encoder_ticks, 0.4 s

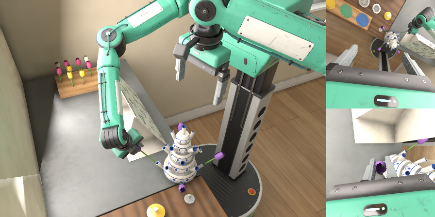R joints 74 14 -107 66 106 -91 146, 539 -82 946, -55 -12 -83, -84 11 54, 24. L joints 116 40 -89 100 -67 103 -117, 541 180 1419, 1 -1 -100, 0 -100 1, 110. Torso joints 833. Base. Camera 980 517 1862, -50 -52 -69, -73 68 2
2892,2202,828,2800,3257,1016,3704,24,3370,2503,1037,3189,1287,3221,719,110,833,0,0,2048

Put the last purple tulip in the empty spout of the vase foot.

2872,2191,823,2794,3248,1027,3712,22,3370,2503,1037,3189,1287,3221,719,110,833,0,0,2048
